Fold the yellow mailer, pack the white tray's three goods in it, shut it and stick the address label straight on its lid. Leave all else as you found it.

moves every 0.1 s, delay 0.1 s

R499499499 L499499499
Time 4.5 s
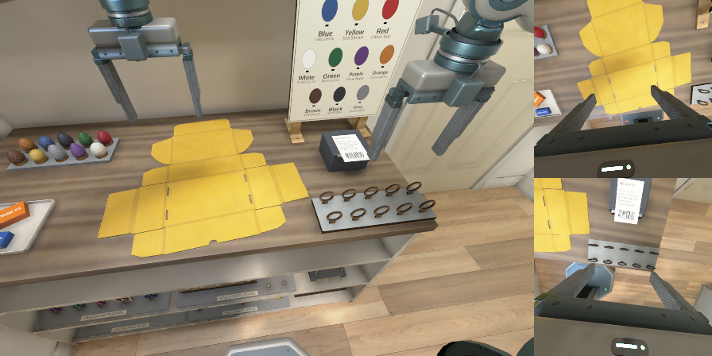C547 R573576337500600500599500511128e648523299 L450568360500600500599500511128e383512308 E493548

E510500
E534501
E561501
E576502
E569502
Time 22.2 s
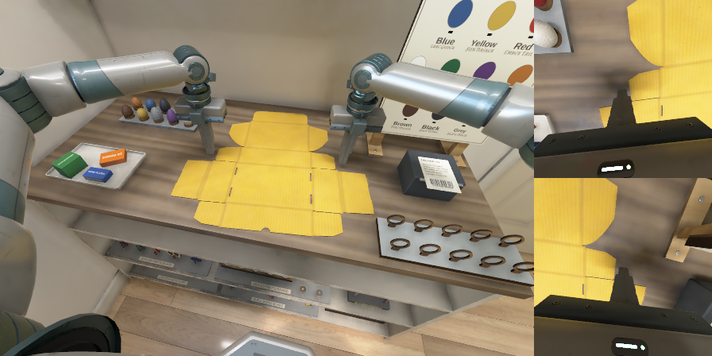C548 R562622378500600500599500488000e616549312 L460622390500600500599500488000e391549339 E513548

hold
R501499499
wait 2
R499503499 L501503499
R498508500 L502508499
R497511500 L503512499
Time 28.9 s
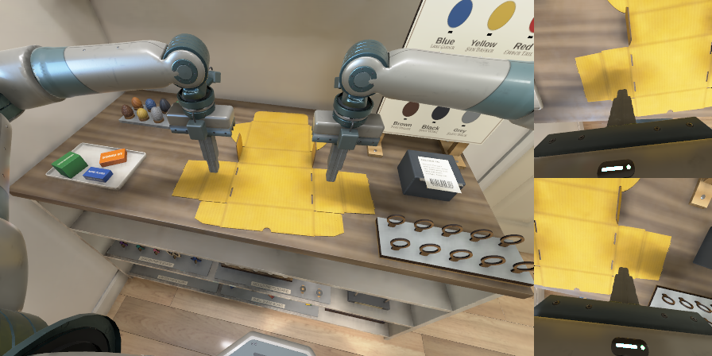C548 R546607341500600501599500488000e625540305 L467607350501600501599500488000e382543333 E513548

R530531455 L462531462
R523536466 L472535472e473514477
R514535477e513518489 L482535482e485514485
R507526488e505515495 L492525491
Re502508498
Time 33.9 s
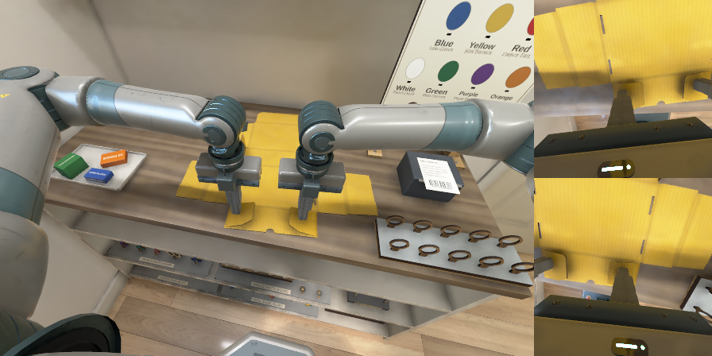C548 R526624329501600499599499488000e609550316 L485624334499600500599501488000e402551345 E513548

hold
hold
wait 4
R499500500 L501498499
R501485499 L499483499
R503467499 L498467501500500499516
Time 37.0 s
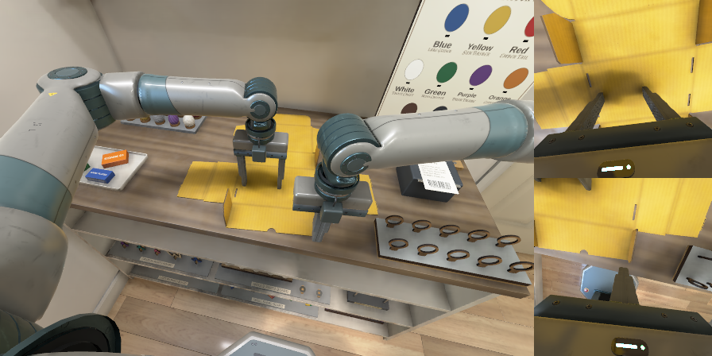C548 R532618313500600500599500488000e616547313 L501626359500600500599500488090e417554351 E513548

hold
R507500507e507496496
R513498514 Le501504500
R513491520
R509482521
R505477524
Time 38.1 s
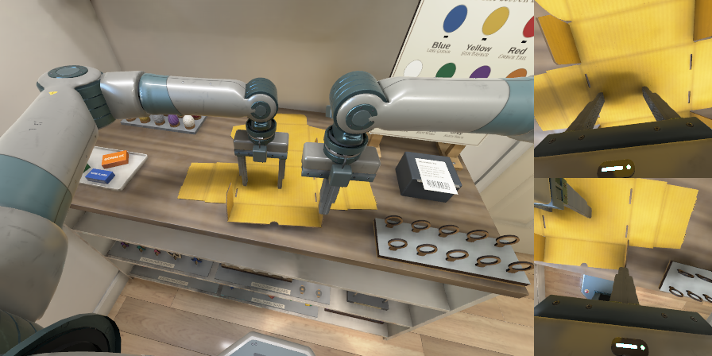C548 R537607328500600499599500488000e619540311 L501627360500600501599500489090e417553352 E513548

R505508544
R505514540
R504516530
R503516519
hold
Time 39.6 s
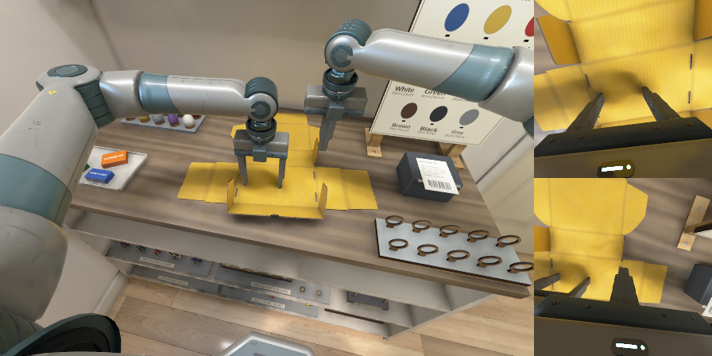C548 R543603378502599513599500488000e607539317 L501626360500600500599500489090e417553351 E513548

R505520558507500499500e473512512
R503533541
R502541524
R500534510502500500500
R500520503
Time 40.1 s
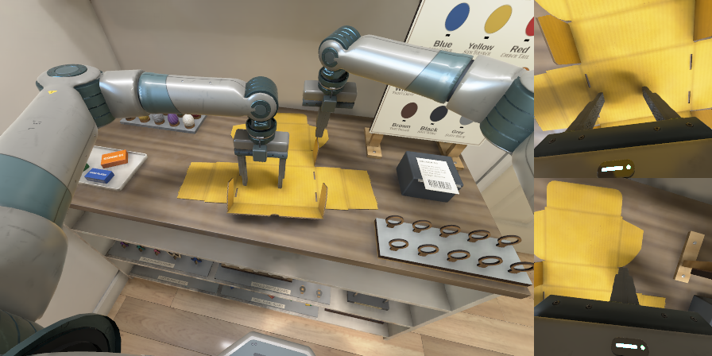C548 R545614397503598519599500488000e600545320 L501626359500600500599500489090e417553351 E513548

R499508495
R499503489
R498494483
R498487478
R496481472
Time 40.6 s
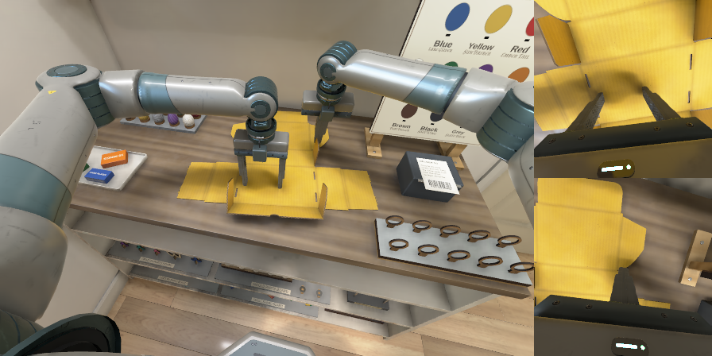C548 R545615395503598522599500488000e603545319 L501626359500600500599500488089e417553351 E513548

R495481468
R495484463
R494488459e516489492
R494494457
R495501456
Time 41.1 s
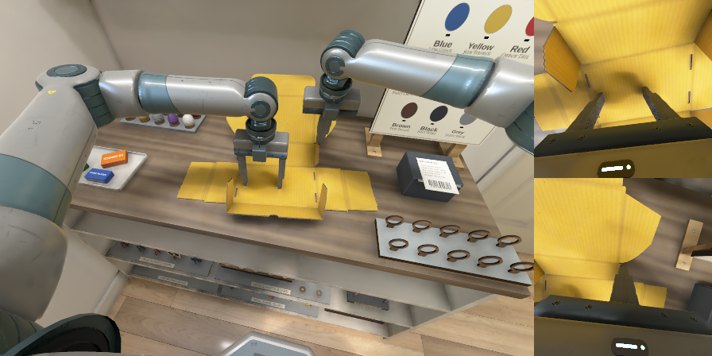C548 R543607383503597523599500488000e610540316 L501626359500600500599500488089e417553351 E513548

R495507457
R496510460
R496510465
R497508470498500500500
R498506478491500501500
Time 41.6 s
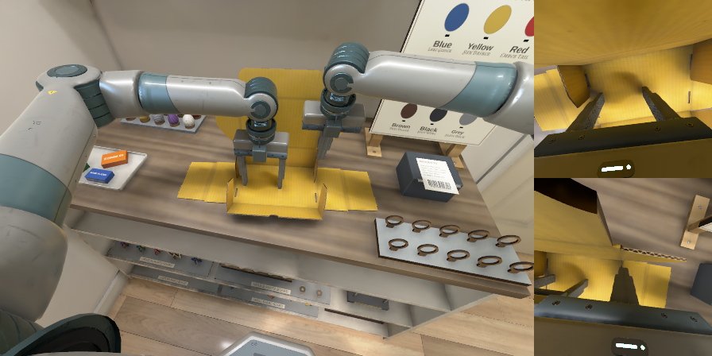C548 R541609367503598522599500488000e615541313 L501626359500600500599500488089e417553351 E513548

R499504485485500501500
R499503492485500501500
hold
hold
hold
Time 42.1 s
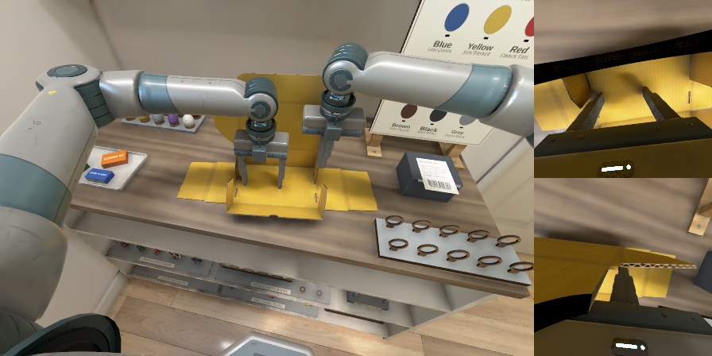C548 R541610362501600508599499488000e613542314 L501626359500600500599500488089e417553351 E513548

hold
L499498500500499500470
L499482500500498500460
L498463496500497500460
L495447489500497500460
L488447477500498500465
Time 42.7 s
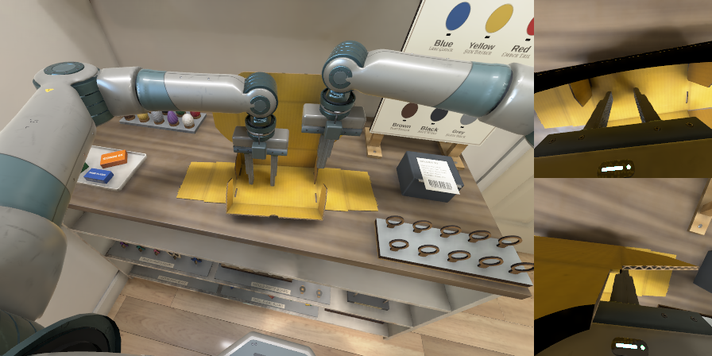C548 R540610361501600507599499488000e613541313 L501620358500600500599500490049e416548350 E513548

L481454467500499500460e482473493
L475462459500500500486e475475490
L471467458
L465476466
L462486478
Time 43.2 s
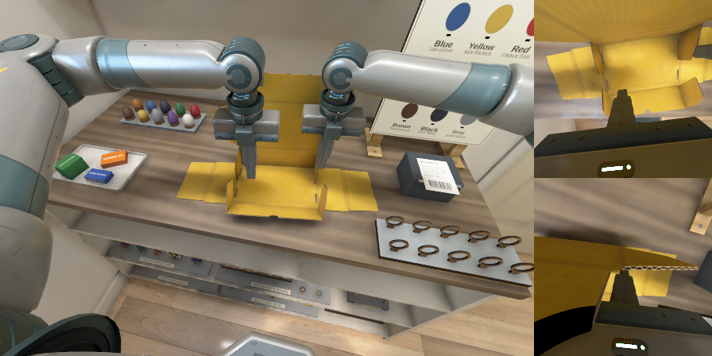C548 R540610361501600507599499488000e613542313 L492602345501600501600500491000e405538346 E513548

L467501490
L478511498
L490514509
L497511520
L501509528
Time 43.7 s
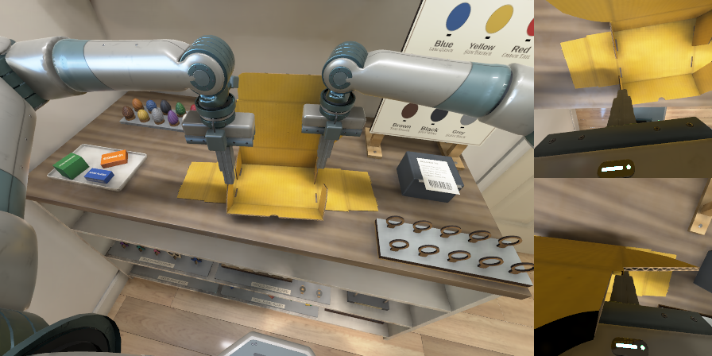C548 R541610361501600507599499488000e613542313 L482604343501600500600500491000e397540342 E513548

L502510531
L503514531
L503517529
L502520527
L502522523
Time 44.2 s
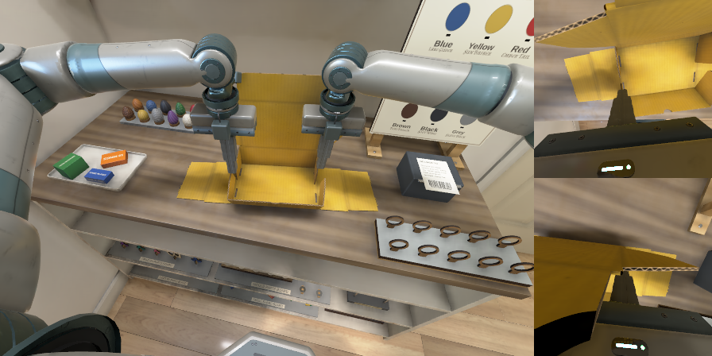C548 R540610361501600507599499488000e613542314 L483607356500600500600500491000e399543343 E513548

L501522516
L501520508
L501514502
hold
hold
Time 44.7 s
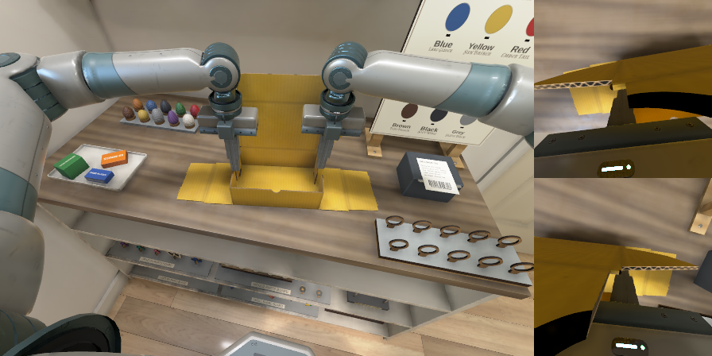C548 R541610362501600507599499488000e613542314 L483612362500600500600500491000e400546344 E513548

hold
hold
R503488500
R508476499e507485495
R522473497499499501500e517482489
R537480493e529488482
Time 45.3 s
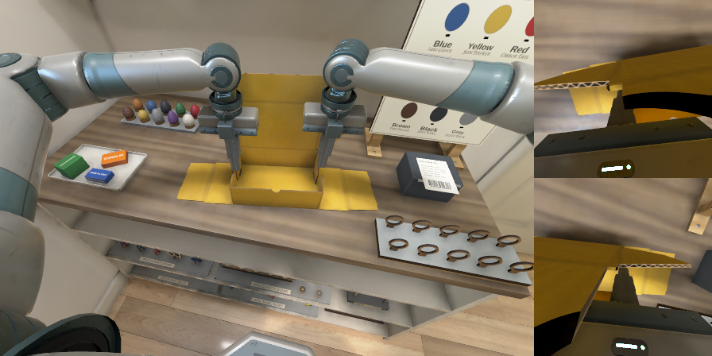C548 R542606362501600507599500488000e615539313 L483612362500600500600500491000e400546344 E513548

R551491491497499500500
R559497489497499500500
R562501488497498500500
R562503488497498500500
R560510488496498500500
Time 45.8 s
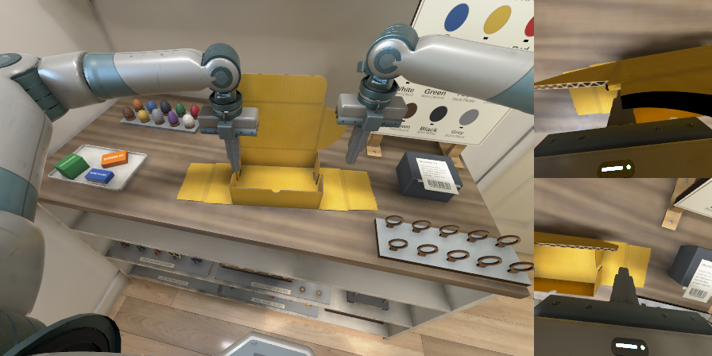C548 R563603358500600504600500490000e631539301 L483612362500600500600500491000e400546345 E513548

R556519489496498500500e532513472
R544534492e525517477
R531546495 Le502503501
R517550497
R507544499
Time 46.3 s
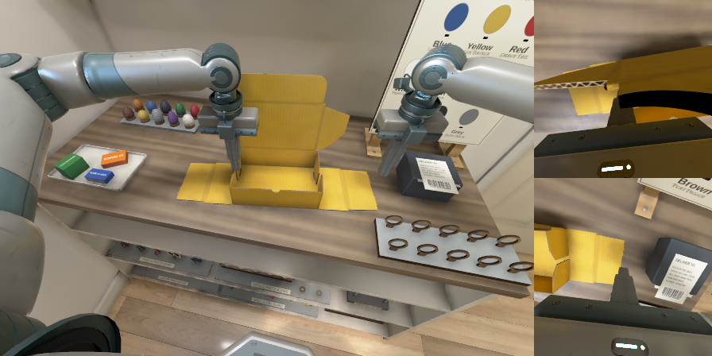C548 R582615354500600500600500492000e641546292 L483612362500600500600500491000e400545345 E513548

R502530499
hold
hold
hold
R499500500
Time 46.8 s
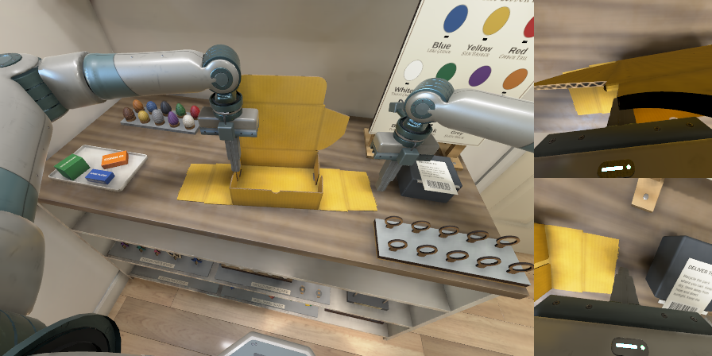C548 R584625354500600500600500492000e641550292 L483612362500600500600500491000e400546345 E513548

hold
hold
hold
R498500500
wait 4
R498503500
R498506500
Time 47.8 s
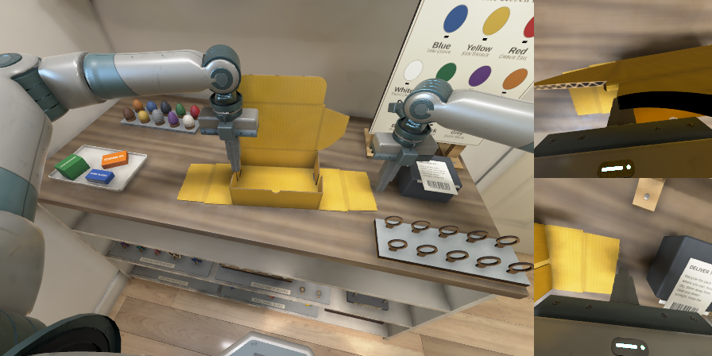C548 R583625354500600500600500492000e641550292 L483612362500600500600500491000e400546345 E513548

R498509500
R497509500
R495506500
R492503500
hold
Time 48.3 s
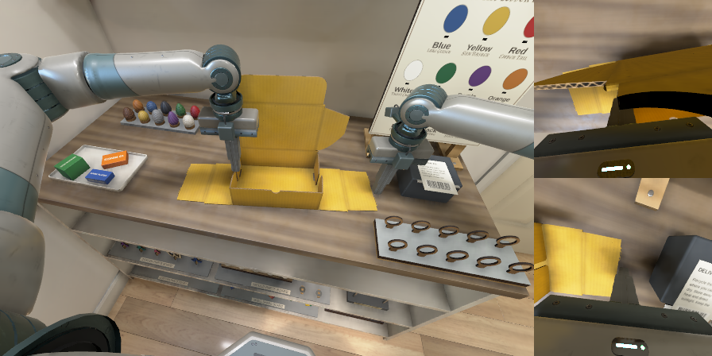C548 R582628353500600500600500492000e640552293 L483612362500600500600500491000e400546345 E513548

R495498500
R496489500
R495479500
R493471501
R490469501
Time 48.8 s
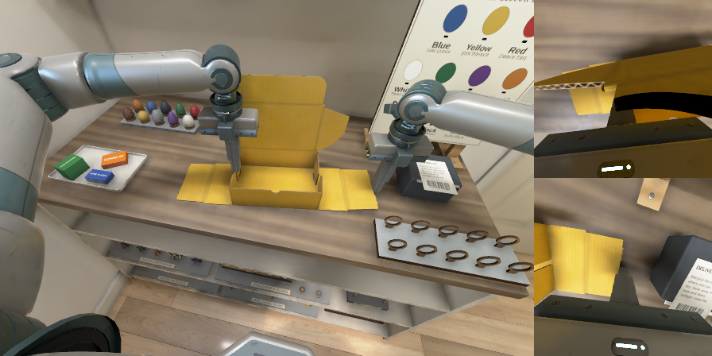C548 R581623353501600500600499492000e640550294 L483612362500600500600500491000e399546345 E513548

R487469501
R485471501
R483478501
R482485502
R485492501
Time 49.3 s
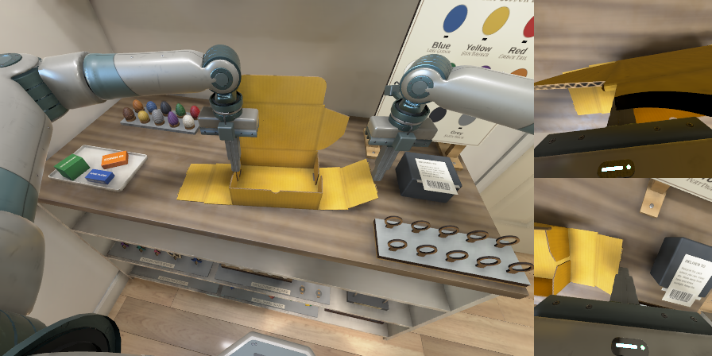C548 R576613354501600500600499492000e637545296 L483612362500600500600500491000e400546345 E513548

R492497501
R510501500
R526506499
R530521498e517510483
R524536498
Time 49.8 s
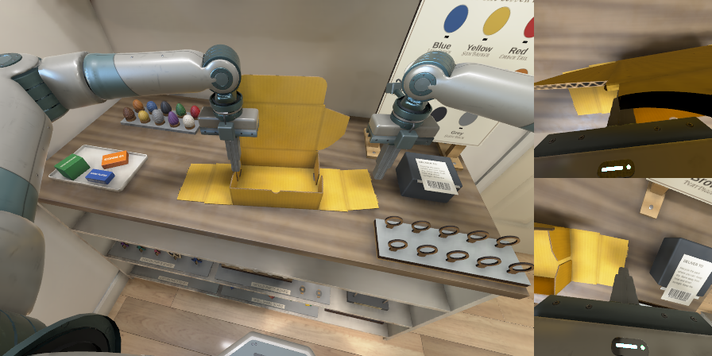C548 R580614354500600500600500492000e640546294 L483612362500600500600500491000e400546345 E513548

R512542499
R501537500
R493523501500500502500
R488509501501500504500
R488491501501500508500
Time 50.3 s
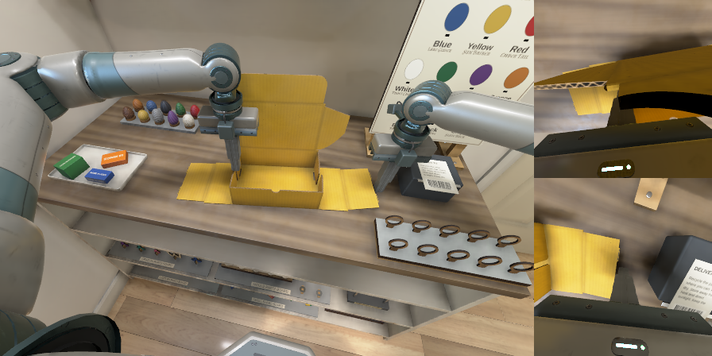C548 R582626353498600500600502493000e641552292 L483612362500600500600500491000e400545345 E513548

R488477501501500512500
R486468501501500514500
R482466501501500515510
R480469501501500514506
R478474501501500514505e505498494
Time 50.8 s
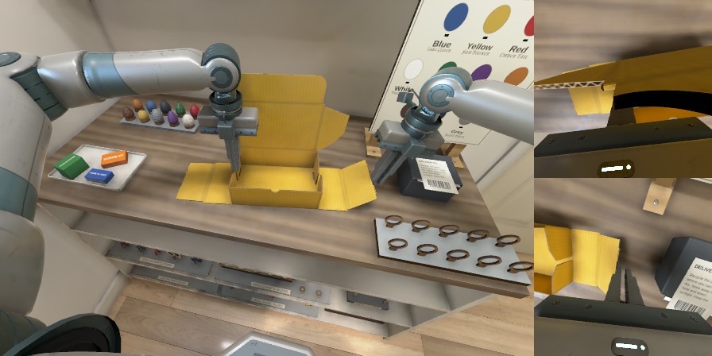C548 R576615354480598502598520492005e644551289 L483612362500600500600500491000e399545345 E513548

R478481502501500513500e504500495
R477485502501500513522
R475489502501500513500
R474490502501500513515
R473489502501500514500
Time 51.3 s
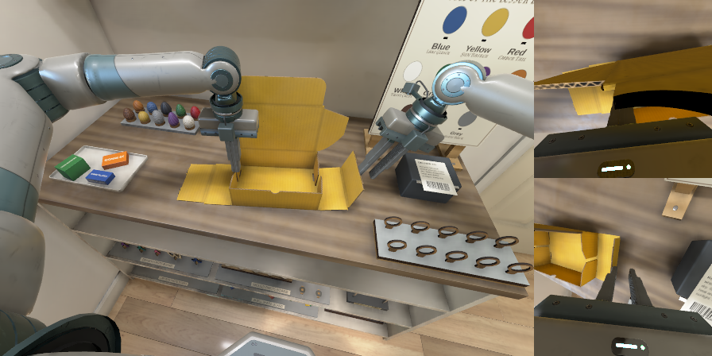C548 R567610355463593503592537493042e645553287 L483613362500600500600500491000e400546345 E513548

R473488502501500516514
R470489502501500518500
R468494502501500520513
R463499502502500521500
R459505503502500521508
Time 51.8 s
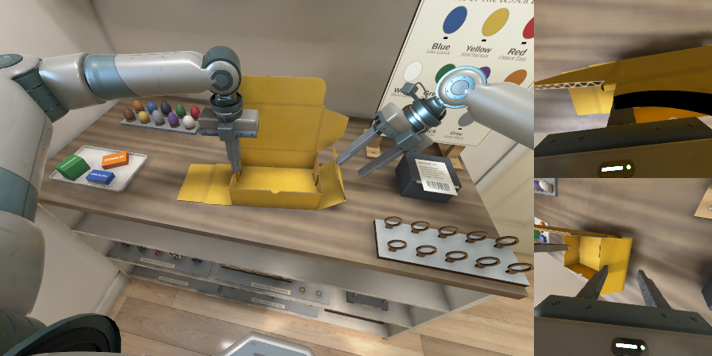C548 R555607356441580505580559494068e646561285 L483613362500600500600500491000e400546345 E513548

R456510503501500515500e490526507
R455513503500500507497
R458515503499500495500
R462516503499500485490
R472515503499499479500
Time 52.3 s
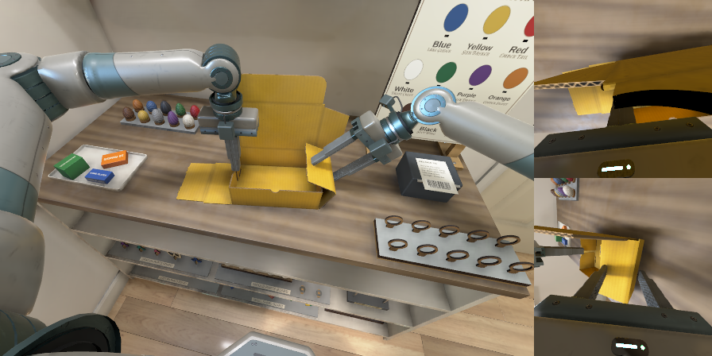C548 R538610357435576505576565494064e639565292 L483612362500600500600500491000e400546345 E513548

R483515504499499476492
R493516505498500475500
R498517507498500475490
R501519509498500475500e462476530
R503519510499500476491e460477529
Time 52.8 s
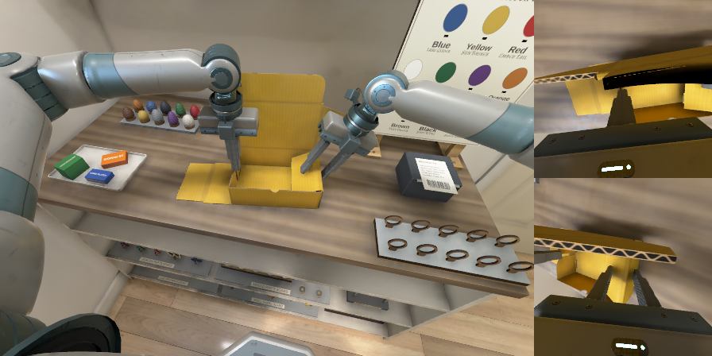C548 R535616359465594502593535493047e625554306 L483612362500600501600500491000e400546345 E513548

R505520510499500476500
R505521510499500476496
R505518507499500479500
R505515504499500483496
R508508501
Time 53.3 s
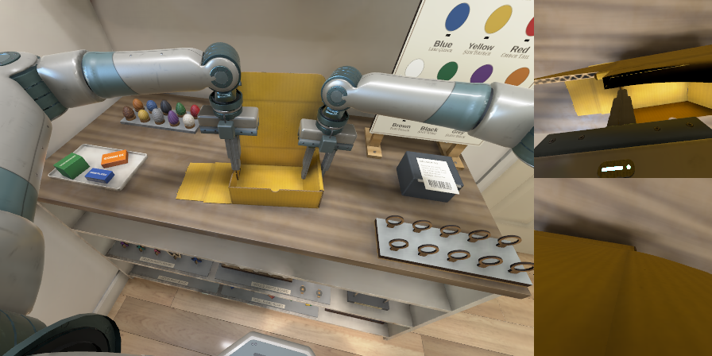C548 R537623362496600500600504493032e610547316 L483611362501600501600500491000e400545344 E513548

R509505500500501495489
R510501500
R511501499
R511501500500500498490
R509501500500500498490
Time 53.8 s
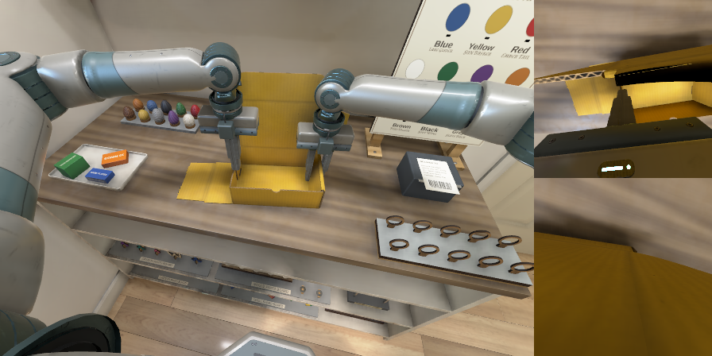C548 R538624362498600500600502493022e611547316 L483611362501600501600499491000e400545344 E513548

R507502500500500498490 L500511498
hold
R506502500
hold
hold
R506502500500501498490 L500495498
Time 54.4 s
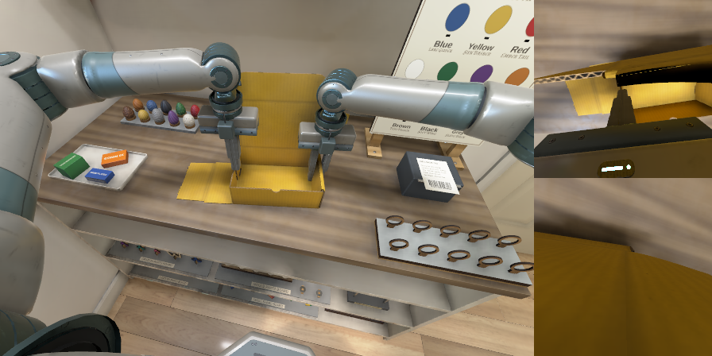C548 R539623362498600500600502493017e611547315 L483611362501600501600499491000e400545345 E513548

L502479498
R502502500500500498500 L508467496502501499500
L517461493505503497500e506479502
L526470489510506494500e506484502
L534483486513508491500e505491502
